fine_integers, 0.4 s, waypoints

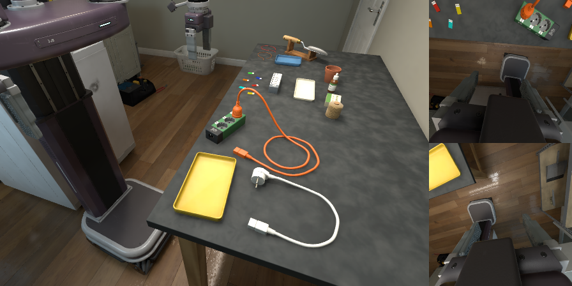R 373 -365 1153, 0 0 -100, 0 -100 0, 94. L 347 272 1087, 0 0 -100, 0 -100 0, 94. Camera 745 -439 1362, -33 68 -65, 90 43 0
37270,-36463,115274,-31416,-10,22,9400,34739,27178,108727,-31411,-5,20,9400

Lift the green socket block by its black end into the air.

38792,-30116,112033,-30777,-2803,-1035,9100,36746,26536,107229,-30689,-616,-3593,8597
